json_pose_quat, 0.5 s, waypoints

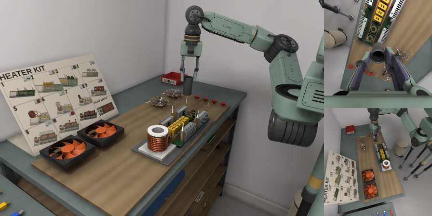R 653 -150 211, 0 0 -100, 90 44 0, 37. Base. Camera 203 724 514, 50 -75 -42, -82 -57 4
{"arm": {"position": [0.653, -0.150, 0.211], "rotation": [0.001, 0.528, 0.849, -0.001], "gripper": 0.037}, "base": [0.000, 0.000, 0.000]}

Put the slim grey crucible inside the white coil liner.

{"arm": {"position": [0.617, 0.052, 0.216], "rotation": [0.000, 0.419, 0.908, 0.003], "gripper": 0.027}}
